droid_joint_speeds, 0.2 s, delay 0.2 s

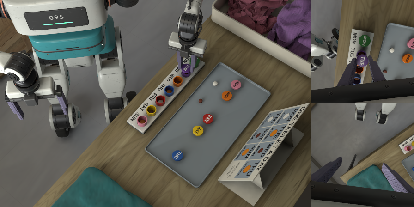R joints 121 16 -96 78 -62 98 -118, 465 -57 283, 0 0 -100, 0 100 0, 128. L joints 76 116 -80 138 92 -83 -3, 219 435 76, 0 0 -100, 43 90 0, 37. Torso joints 311. Base. Camera 1179 257 1562, -48 3 -88, 11 99 -3

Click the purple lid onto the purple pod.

[0.00, 0.00, 0.00, 0.01, 0.00, 0.00, 0.00, 0.00, -0.01, 0.01, -0.02, 0.00, -0.02, 0.03, -0.01, 1.00, 0.000, 0.000, 0.000, 0.00]
